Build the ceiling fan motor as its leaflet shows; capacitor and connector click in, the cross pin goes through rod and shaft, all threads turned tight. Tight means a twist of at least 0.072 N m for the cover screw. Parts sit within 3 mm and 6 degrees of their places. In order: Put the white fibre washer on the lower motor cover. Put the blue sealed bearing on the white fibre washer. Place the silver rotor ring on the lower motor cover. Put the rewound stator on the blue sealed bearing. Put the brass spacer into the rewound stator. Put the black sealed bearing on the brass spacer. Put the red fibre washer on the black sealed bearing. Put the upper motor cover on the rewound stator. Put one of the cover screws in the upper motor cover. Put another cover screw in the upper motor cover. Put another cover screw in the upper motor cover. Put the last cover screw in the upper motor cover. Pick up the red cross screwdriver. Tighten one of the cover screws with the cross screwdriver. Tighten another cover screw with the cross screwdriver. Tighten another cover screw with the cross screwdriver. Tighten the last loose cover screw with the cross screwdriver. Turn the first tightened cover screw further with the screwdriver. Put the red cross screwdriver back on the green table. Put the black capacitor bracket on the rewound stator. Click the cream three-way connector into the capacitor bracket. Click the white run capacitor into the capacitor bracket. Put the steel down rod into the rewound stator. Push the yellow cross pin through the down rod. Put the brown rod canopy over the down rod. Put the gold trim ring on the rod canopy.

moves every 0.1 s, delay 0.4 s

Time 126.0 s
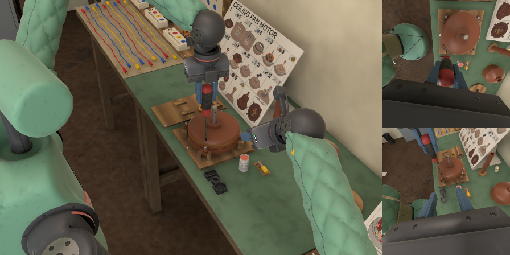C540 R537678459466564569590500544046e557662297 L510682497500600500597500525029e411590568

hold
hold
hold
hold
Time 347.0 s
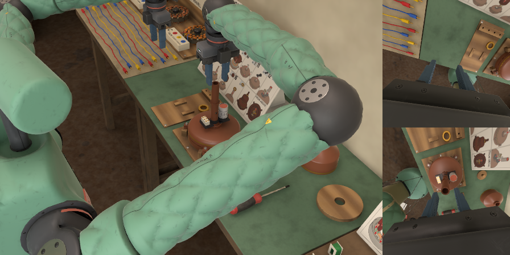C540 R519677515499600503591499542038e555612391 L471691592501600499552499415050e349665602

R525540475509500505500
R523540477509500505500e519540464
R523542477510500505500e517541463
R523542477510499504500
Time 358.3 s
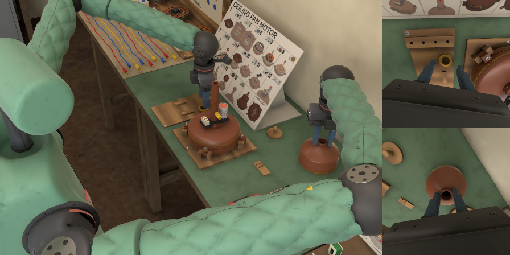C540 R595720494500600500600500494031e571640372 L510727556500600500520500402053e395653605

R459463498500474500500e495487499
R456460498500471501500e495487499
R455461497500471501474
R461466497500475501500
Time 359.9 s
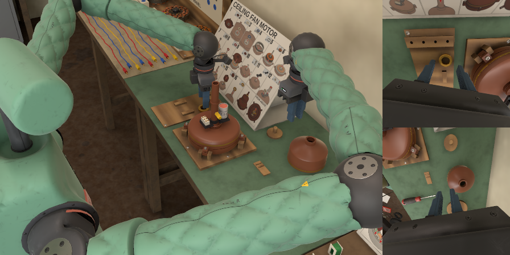C540 R574697495500600500588500548040e568631368 L510727556501600500520500402053e395652605

R514515501e503510510 L499498498
R508508500500501499500e502507510
R505504500e502507509
Re502507507
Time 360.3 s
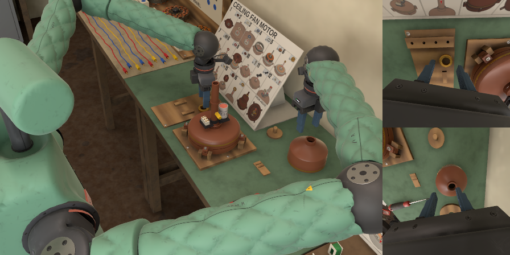C540 R585708496500600500589500546046e570638370 L510727556500600500520500402053e394653605

hold
hold
hold
hold
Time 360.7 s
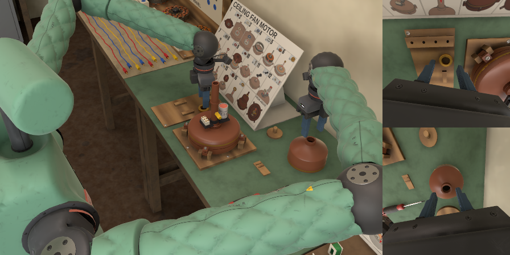C540 R587711497500600500589500545046e571639372 L510727556501600500520500402053e394653605

R499504498
R500510498
R500516498
R500518498
R499515498
R499507499
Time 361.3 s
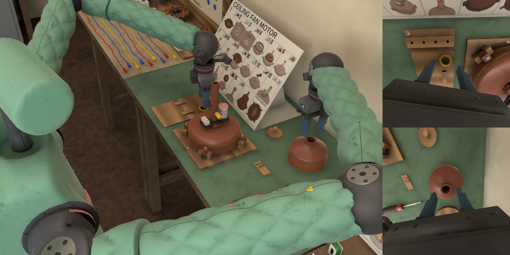C540 R587713496500600500589500545046e571640372 L510727556501600500520500402053e394653605

R499501499
hold
R500499499500500501460
R500499499500500501460
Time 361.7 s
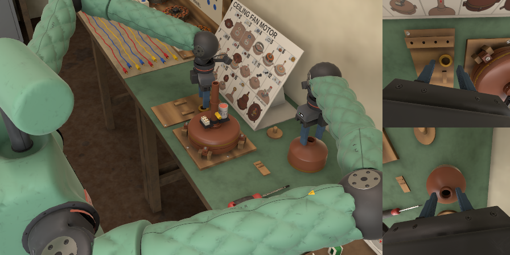C540 R587719496500600500589500545046e572643372 L510727556500600500520500402053e394653605

R500499499500500500460
R499498498500500500460
R499498498500500500490
R500498499501500500490
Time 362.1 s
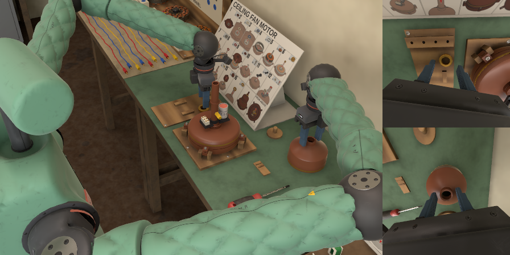C540 R587720496500600500589500545046e572644372 L510727556501600500520500402053e394653605

R500497499501500500490
R499493499
R495487498500499500500
R486479498500494499500e497492504
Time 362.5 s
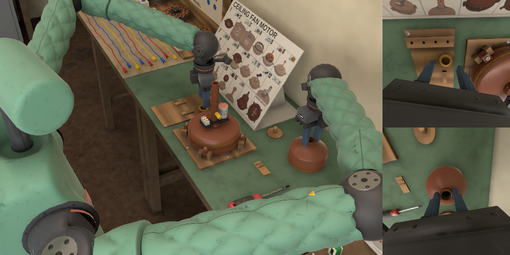C540 R587720496500600500589501545031e572644372 L510727556500600500520500402053e394653605

R476473498500488499500e496489503
R468468497500484500500e496488502
R464465496500482501500
R463463496500482501500
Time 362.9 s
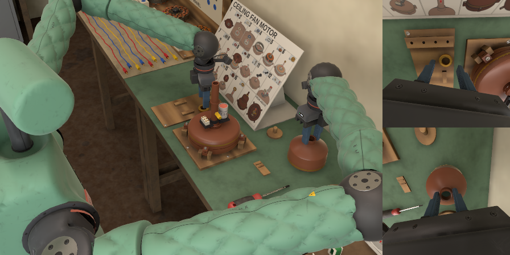C540 R586717496500600500589500546031e571641371 L510727556500600500520500402053e394653605

R463463497500481500500
R463463497500481500500
R463463497500481500500e494487505
R463464497500482500500e494486506
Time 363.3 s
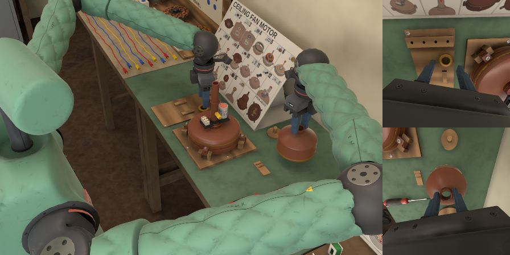C540 R573704496500600500576500565031e569635369 L510727556501600500520500402053e394652605

R462463497500482500500e494487507
R462465496500482501500e495490507
R463465496500481501500e495491508
R462465496500481500500e494489509
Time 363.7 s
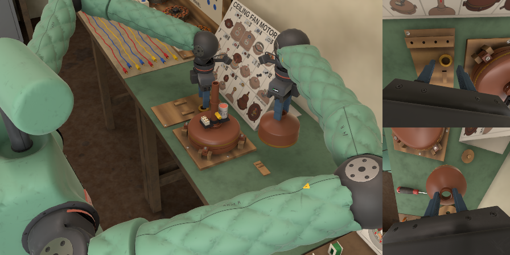C540 R558690495500600500556500583031e566628368 L510727556500600500520500402053e395653605

R461466497500481500500
R459468496500482500500
R458470496500482500500
R459475496500483500500e494491513
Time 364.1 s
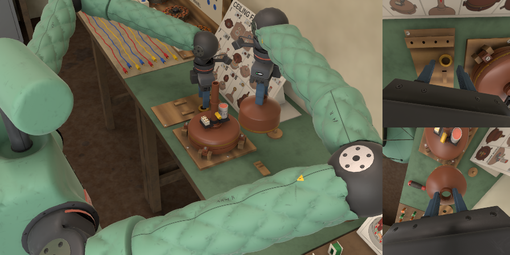C540 R543676494500600500532500595031e563622369 L510727556500600500520500402053e395652605

R462480497500484501500e495493514
R468487497500487501500
R478494497500491500500
R486498497500495500500
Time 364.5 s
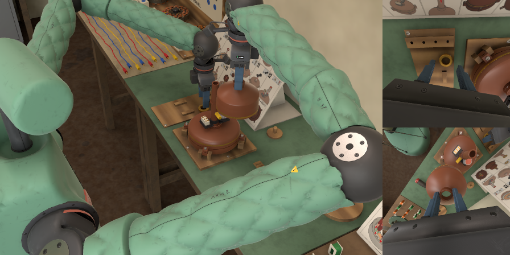C540 R526663493501600500507500600031e560617373 L510727556500600500520500402053e395653605

R492498498
R496498498500499500500
hold
hold
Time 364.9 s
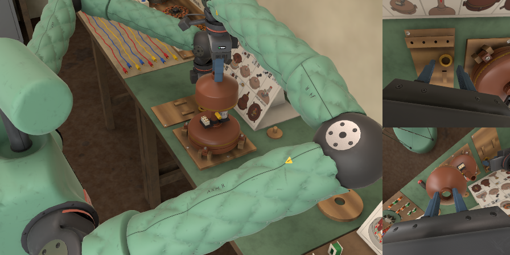C540 R515659493500600500490500600031e559615375 L510727556501600500520500402053e395652605

hold
hold
R500498505
R501498512
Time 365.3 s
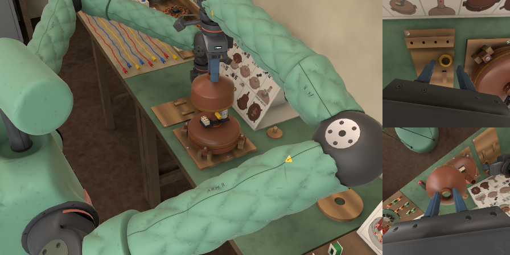C540 R513659493500600500489500599031e559615376 L510727556500600500520500402053e395652605

R502499525
R503499535e496502536
R504499543e493502543
R504500543e493504543
R503509533e497509535
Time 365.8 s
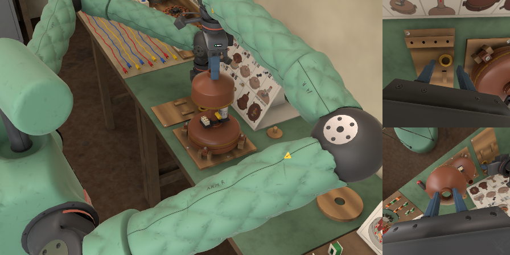C540 R514659498500600500489500599031e559615381 L510727556500600500520500402053e395653605

R502518520e501513524
R501529508e506518514
R500534501e508519509
R500532499e508518507
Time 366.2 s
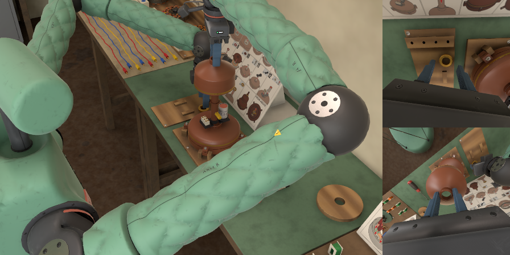C540 R516661515500600499489501599031e556615395 L510727556501600500520499402053e395652605

R499526499e507516507
R499519499e505513507
R499513498e504510506
R499513498e504511505
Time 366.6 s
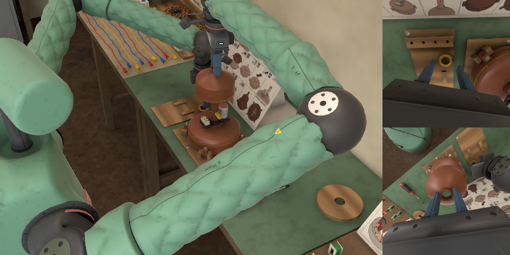C540 R516674517500600500489500599031e558621398 L510727556500600500520500402053e395652605

R500517498e505513506
R500524499e506516507
R499528499e506517508
R499526498e506517506
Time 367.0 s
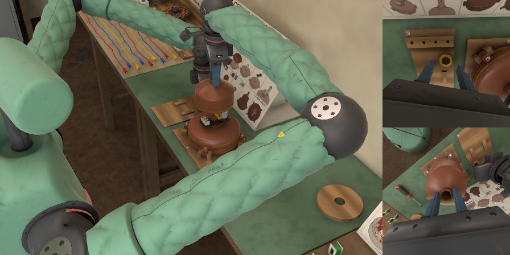C540 R516681517500600500489500599031e560624399 L510727556501600500520500402053e395652605

R499518498e504514506
R499510499e503510505
R499505499e502508505
Re502507505
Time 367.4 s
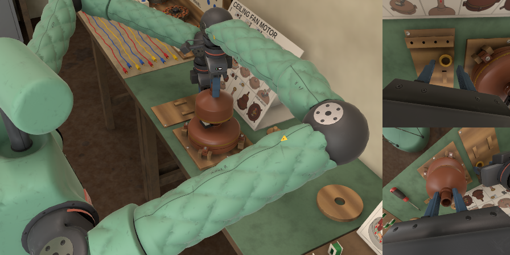C540 R516692517500600500489500599031e562629400 L510727556500600500520500402053e395652605

hold
R500499499500500501500
hold
L500499499
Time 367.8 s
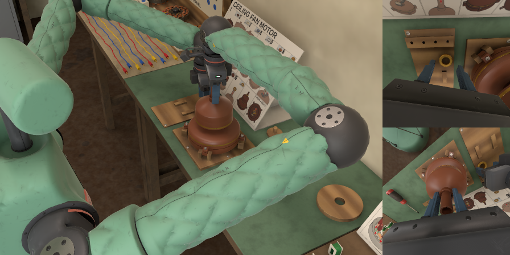C540 R516696517500600500489500599031e563630400 L510727556501600500520500402053e395652605

L499504499
L499510499
L499516499
L499518499
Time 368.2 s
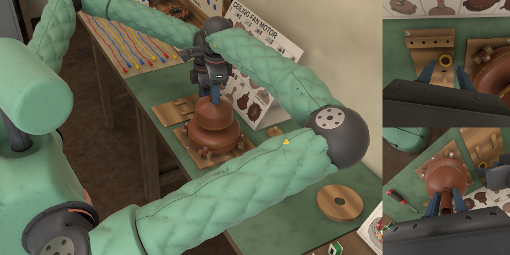C540 R516696517500600500489500599031e563631400 L510727556500600500520500402053e395652605

L500513499
L500507499
hold
L499499499
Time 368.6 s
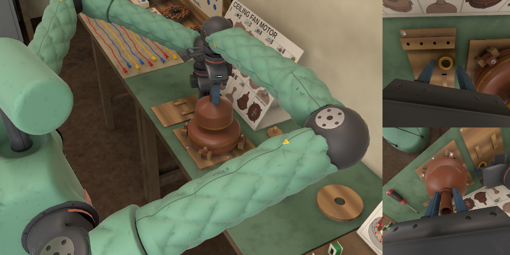C540 R516696518500600500489500599031e563631400 L510733556500600500520500402053e396655606

R499499498500500500515 L499498499501500500480
hold
R499499499
hold
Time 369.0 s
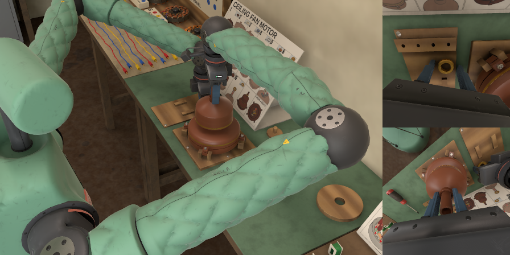C540 R516696517500600500489500599031e563631400 L510736556500600500520500402053e396656606

R499497499
R500492498 L500498499500500500495
R500484498
R500471499e495490501 L500493499
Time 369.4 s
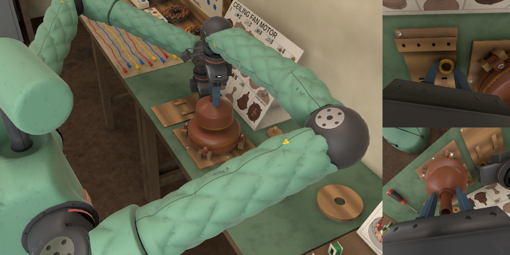C540 R516696518500600500489500599046e563631401 L509736556500600500520500402037e396656606

R499461498e493485500 L499485498500501500500
R501461493e495487495 L499472497500503500500e502490498
R505468485 L500461495500506500500e501486497
R512478471 L502452492500509500500e503485496
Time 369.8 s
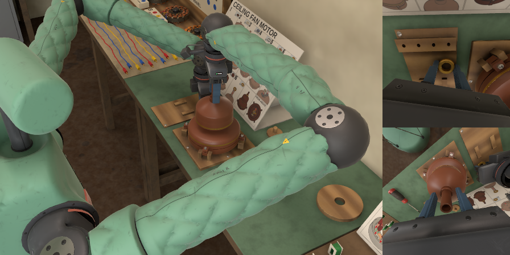C540 R516690517500600500489500599046e562628400 L510735557500600500520500402037e396656606

R517486457 L503448488500510501500e507483495
R521493448 L503446484500510501500e509481494
R522498445 L503446481500510500500e511480493
R521504446 L503449478500511500500e512481493
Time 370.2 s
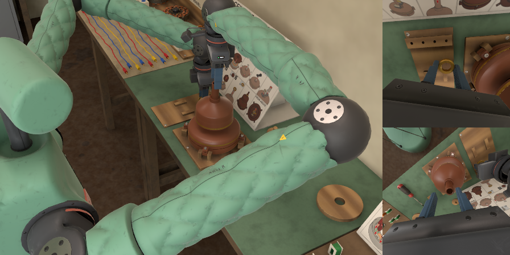C540 R518677512500600500489500599046e561623393 L510721555501600500513500401037e395650605

R520507446 L503451475500511500500e516480492
R521509447 L504453472500510500500e519479491
R521510447 L505454469500510500500e521478490
R521511447 L506456466500510500500e524478488
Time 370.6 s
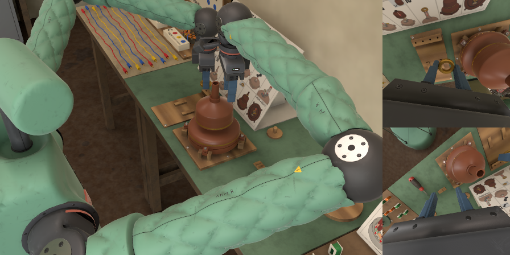C540 R527677490500600500489500599046e565625370 L511700548500600500498500400037e397641602

R521512447 L507459464500510500500e525478487
R521513447 L506466463500509500500e526480487
R520513448 L506473463500509500500e527482487
R519513451 L505483469500507500500e524488489
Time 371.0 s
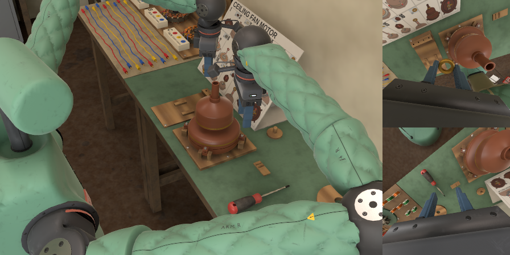C540 R536681469500600500489500599046e566631347 L513681536500600500483500401037e403632598

R518512454 L504491477500505500500e520493492
R514510463 L502497485e514497495
R510506474 L500498491500502500500
R505504485
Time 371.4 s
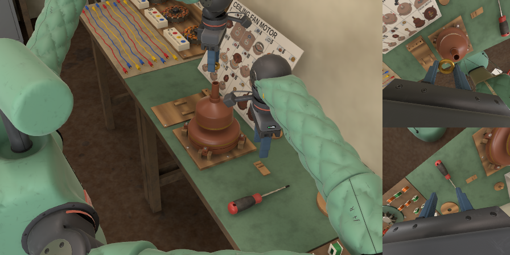C540 R544687448500600500489500599046e564640324 L516670521500600501471501404037e412624593

R502501492
R500500497 L499499501
hold
hold
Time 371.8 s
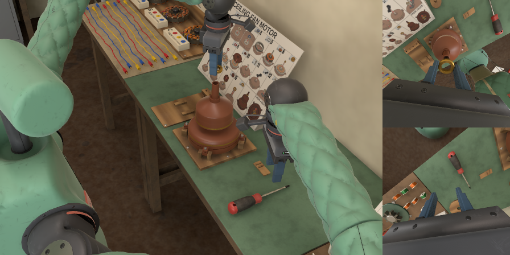C540 R549691436499600500489500599046e560646311 L516670517500600501468501405037e414622591

hold
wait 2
R498498501 L498499501
L498499502
hold
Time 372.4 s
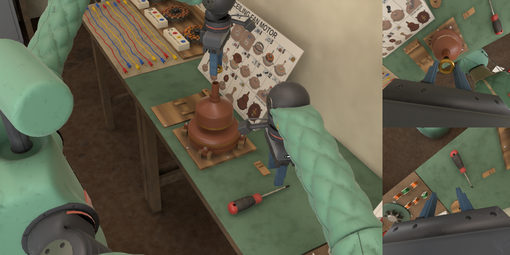C540 R549691435500600500489500599046e560646310 L517670517500600500468500405037e415622591

hold
hold
L498504499
L498510499
L499517500
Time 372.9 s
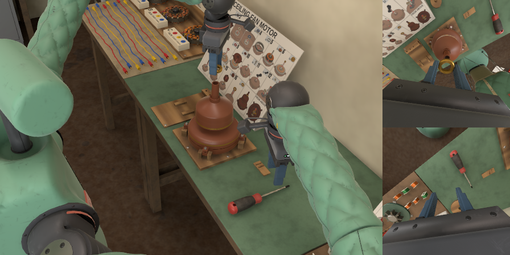C540 R549691435500600500489500599046e560646310 L516670518500600500468500405037e414622591

L499521501499500500500
L498520501
L498515500e505506502
L499511499
L499512499
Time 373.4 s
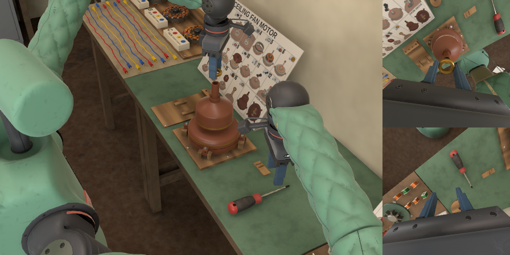C540 R549691435500600500489500599046e560646310 L516675518500600500468500405037e415626593

R499499500 L499519500
L499525500
L499526501
L499522501e507508501
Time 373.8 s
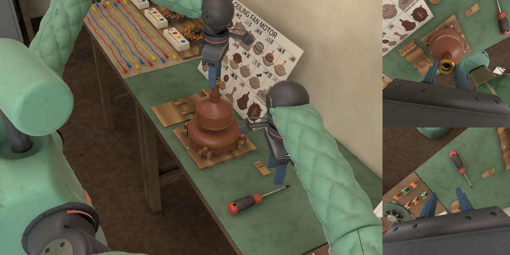C540 R549691435500600500489500599046e560646310 L516681518500600500468500405037e415627594

L499515500
L498505499
hold
L498499500
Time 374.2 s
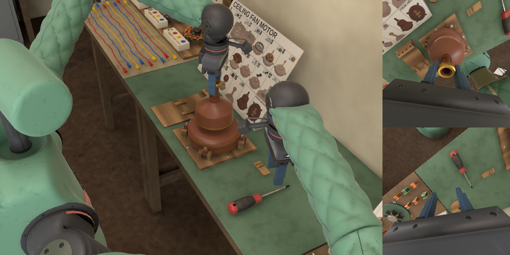C540 R549691435500600500489500599046e560646311 L516690518500600500468500405037e416631595

hold
hold
L499499500500500500513
hold
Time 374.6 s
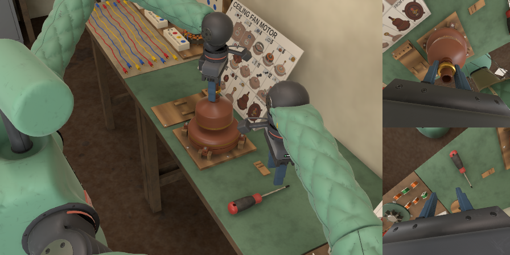C540 R549691435500600500489500599046e560646310 L516693518500600500468500405037e416631595

hold
hold
L499495500
L499489500
L499480500
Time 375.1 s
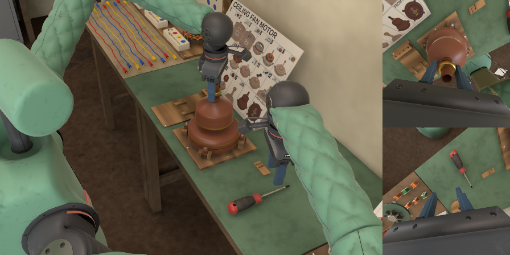C540 R549691435500600500489500599046e560646311 L516693518500600500468500405050e416631595

L499470499
L497466504500499500500e497489496
L492470511500497500500
L485477523500495500500
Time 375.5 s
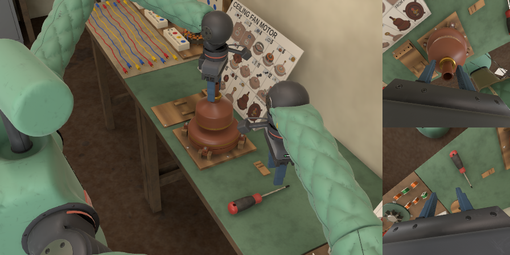C540 R549691435500600500489500599046e560646311 L516690518500600500468500405050e416630595

L476485536500493500500
L471493544500491500500e460516512
L469500546500490500500e458519512
L470503546501491500500e459522511
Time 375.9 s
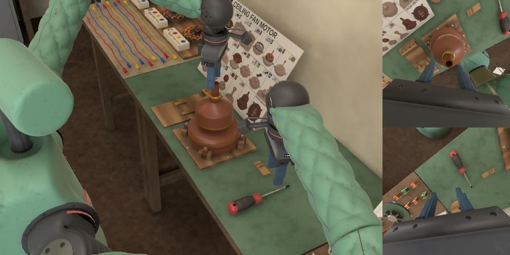C540 R549691435500600500489500599046e560646311 L514678521500600500471500404050e410627595

L470506547501491500500e459524510
L470508546500491500500e461526508
L470509545500490500500e463525506
L470511545500490501500
